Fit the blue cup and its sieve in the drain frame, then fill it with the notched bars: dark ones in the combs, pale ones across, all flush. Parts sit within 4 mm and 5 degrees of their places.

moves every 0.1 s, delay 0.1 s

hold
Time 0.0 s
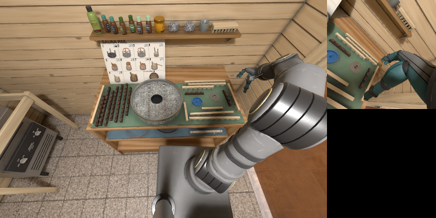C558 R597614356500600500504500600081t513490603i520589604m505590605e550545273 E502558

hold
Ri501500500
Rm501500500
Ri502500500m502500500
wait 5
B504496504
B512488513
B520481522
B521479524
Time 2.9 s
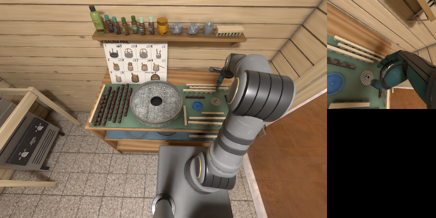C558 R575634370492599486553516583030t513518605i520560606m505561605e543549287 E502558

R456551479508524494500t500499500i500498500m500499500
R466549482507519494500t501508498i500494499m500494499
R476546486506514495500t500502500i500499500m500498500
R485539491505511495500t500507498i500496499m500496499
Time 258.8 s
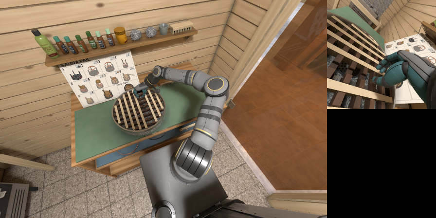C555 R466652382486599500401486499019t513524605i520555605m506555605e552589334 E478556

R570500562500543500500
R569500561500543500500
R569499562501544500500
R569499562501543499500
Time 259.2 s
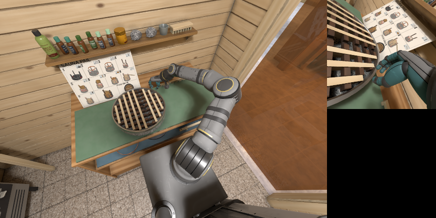C555 R487652401487599505410486542019t513524605i520555605m506555605e559584329 E478556

R570500563501542499500
R569502562501540500500
R566505560501536500500
R558510553501530500500
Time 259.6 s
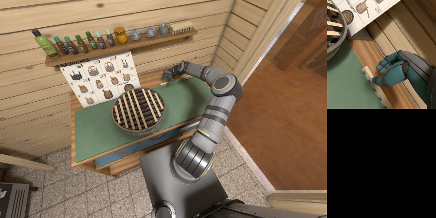C555 R509653420491599510437486577019t513524605i520555605m506555605e557581329 E478556

R548516544501523499500
R534521532501516499500
R522524521501511499500
R511521511
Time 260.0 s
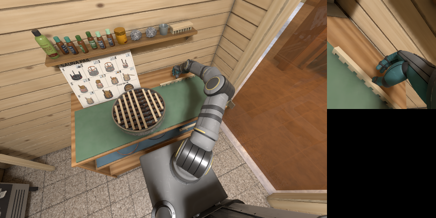C555 R523658434494599512458486590019t513524605i520555605m506555605e553586333 E478556

R505516505
R502509502
hold
hold
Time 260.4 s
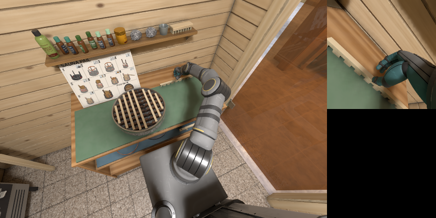C555 R525662436495599513461486591019t513524605i520555605m506555605e552590335 E478556

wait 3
R499500500
hold
hold
R499504499499501500500
R499509499
R499513499
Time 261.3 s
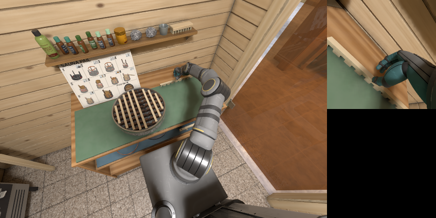C555 R525663436495599513461486591019t513524605i520555605m506555605e552590335 E478556

R499514500
R500513500
R500511500
hold
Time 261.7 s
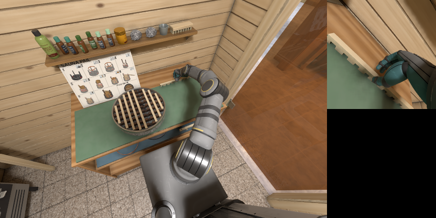C555 R525667435495599512462487591019t513524605i520555605m506555605e551592336 E478556

hold
hold
hold
Rt500503500i500498500m500498500
Rt500506500i500496500m500496500
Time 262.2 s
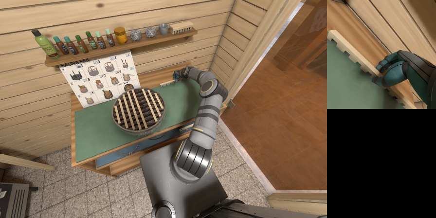C555 R525669435495599512462487591019t513524605i520555605m506555605e551593336 E478556

Rm500496500
Rt500505500i500496500m500496500
Rt500500499i500496500m500495500
Rt500504499i500499500m500499500
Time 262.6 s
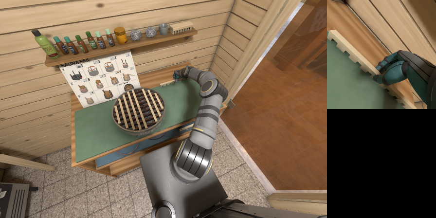C555 R525669435495599512462487591011t513528605i520551605m506551605e551593336 E478556

Rt501511496i499497498m499497498
Rt502517494i499495498m499495497
Rt502517494i498493498m499494497
Rm500493497
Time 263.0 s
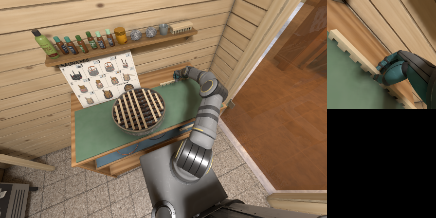C555 R525669435495599512462487591009t513530604i520551605m505551605e551593336 E478556

Rt501514495i499492497
Ri499492497
hold
R500499500
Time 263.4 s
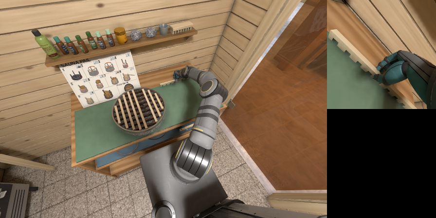C555 R525669435495599512462487591008t513530604i520551605m506551605e551593336 E478556

R500498500
R500494500
R500487500
R499474498500498500500
R496462495500496500500
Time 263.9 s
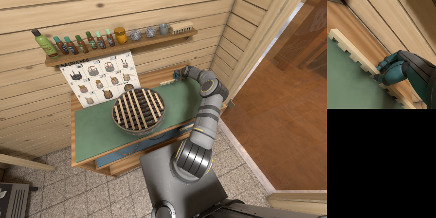C555 R525667435495599512462487591008t513530604i520551605m506551605e551593336 E478556

R485454481500489500500
R473454465499481500500e520469478
R461463449499471500500
R453474438499463499500
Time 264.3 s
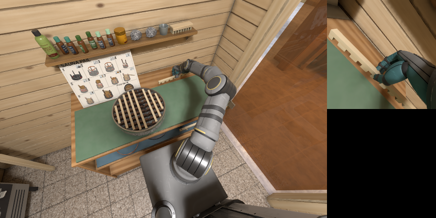C555 R520654429494599511451487586008t513530604i520551605m506551605e554584332 E478556

R450485435499458499500
R450492434500455499500
R451496436499454500500
R452498438500454500500
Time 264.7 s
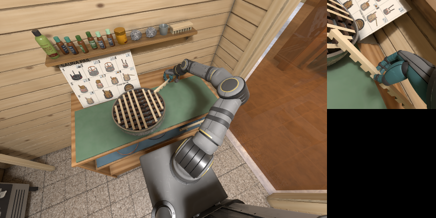C555 R506649410491599508420488559008t513530604i520551605m506551605e562581326 E478556

R452498438499454500500
R452499438500455500500
R451499437499456500500
R451500437500457500500
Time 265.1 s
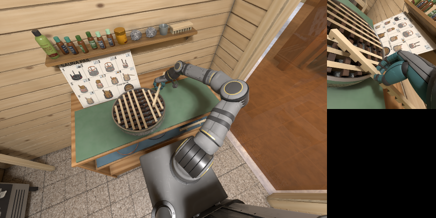C555 R491649391489599503402489515008t513530604i520551605m506551605e564584325 E478556

R453501439500461499500
R456502444500466499500e486507512
R463502452500474500500
R470504461499481500500
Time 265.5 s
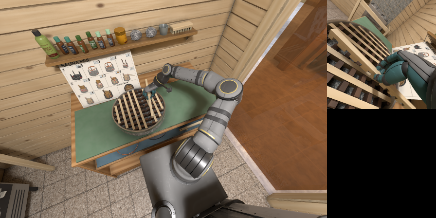C555 R477649372490600499404490476008t513530604i520551605m506551605e561586329 E478556

R480505473499487500500
R488506483
R494504492500496500500
hold
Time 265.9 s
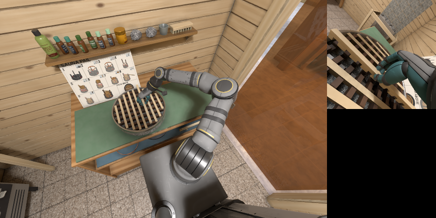C555 R471651364491600497408490462008t513530604i520551605m506551605e558587331 E478556

hold
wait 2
R501500500
R503501500
R503502500
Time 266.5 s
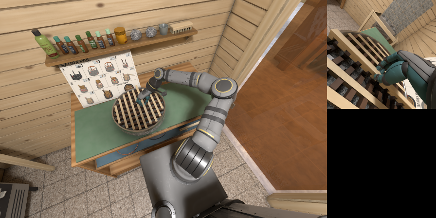C555 R471651363490599497408490461008t513530604i520551605m506551605e558587331 E478556

R503503500500499501500
R502506500
R502509500
R501512500500500500500
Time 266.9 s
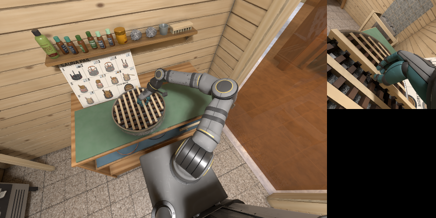C555 R471652363490599497409489461008t513530604i520551605m506551605e558588331 E478556

R500512500
R500511500
R500509500
R500507500
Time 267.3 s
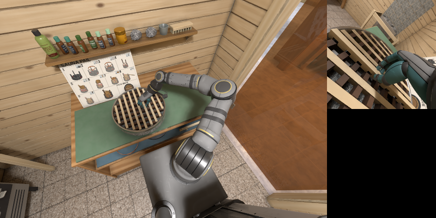C555 R471656363490599497409490461008t513530604i520551605m506551605e558590332 E478556

R500506500t500513495m499492496
R500504500
hold
hold
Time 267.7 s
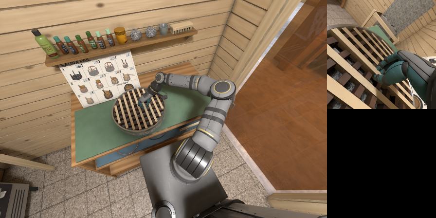C555 R471658363490599497409489461008t512530604i520550605m505550605e558591332 E478556

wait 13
R500500500
hold
hold
hold
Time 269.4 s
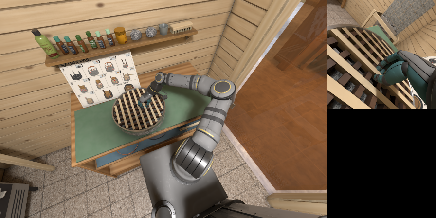C555 R471658363490599497409490461008t512530604i520550605m505550604e558591332 E478556

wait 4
Rt501510497i499495498m500495498
Rt500503499i500499499m500499499
Rt500499500i500501500m500501500
Rt500499500i500502500m500501500
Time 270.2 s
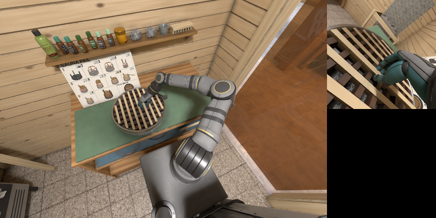C555 R471658363490599497409490461009t512529604i520550605m506551604e558591332 E478556

Rt500498500i500502500m500502500
Rt500498500i500503500m500503500
hold
Rt500498500m500501500
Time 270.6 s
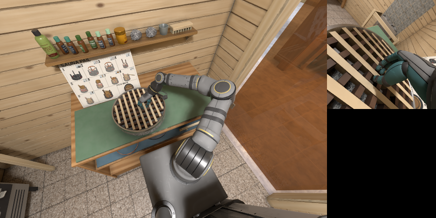C555 R471658363490599497409490461014t512527604i520553604m506553604e558591332 E478556

Rt500498500
hold
Rm500501501
R500498500i500500501
R500496500
R500492500
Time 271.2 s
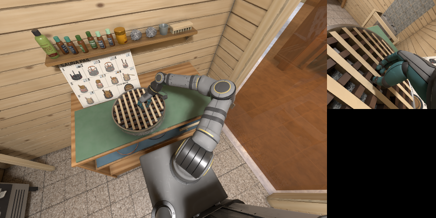C555 R471658363490599497409490461018t512524604i520554605m506555605e558591332 E478556

R500487500i500501500
R500477501t501499500
R501467501500500499500
R501458502
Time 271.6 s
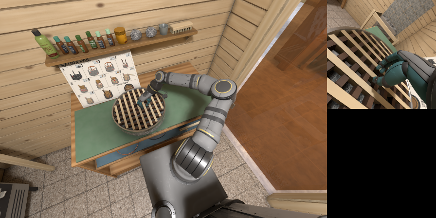C555 R471654363490599497409490461019t512524604i520555605m506555605e558589331 E478556

R502453504500500498500
R504454507
R506461511499500498500
R509475516499500498500
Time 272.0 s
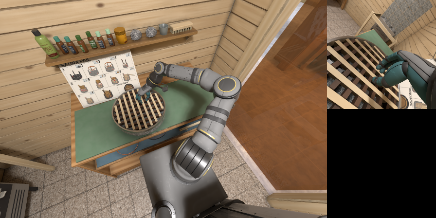C555 R472641364491600498408491461020t513523604i520555605m506555605e558582329 E478556

R511489518
R509499516
R506503510500500499500
R503504505
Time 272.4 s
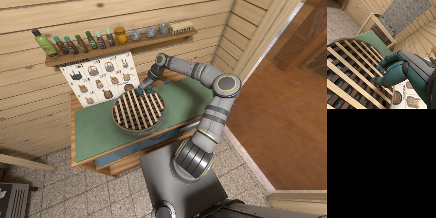C555 R475635369493600497408492461020t513523604i520555605m506555605e557581329 E478556

hold
hold
hold
hold
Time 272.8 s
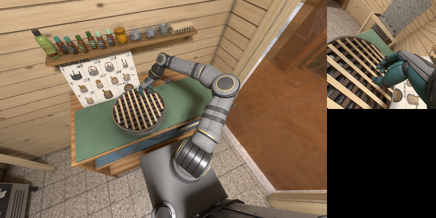C555 R476636370494600497408493461020t513523604i520555605m506555605e556582330 E478556

hold
hold
hold
hold
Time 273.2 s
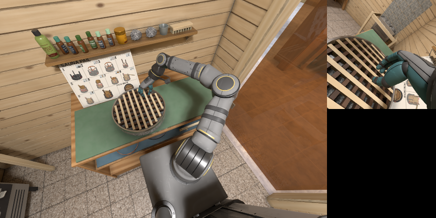C555 R476636370494600497408493461020t513523604i520555605m506555605e556582330 E478556

hold
hold
hold
hold
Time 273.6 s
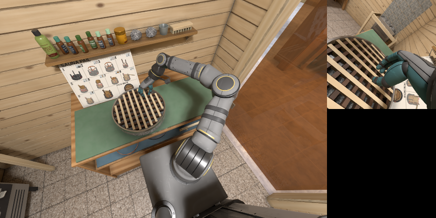C555 R476636370494600497408493461020t513523604i520555605m506555605e556582330 E478556

done
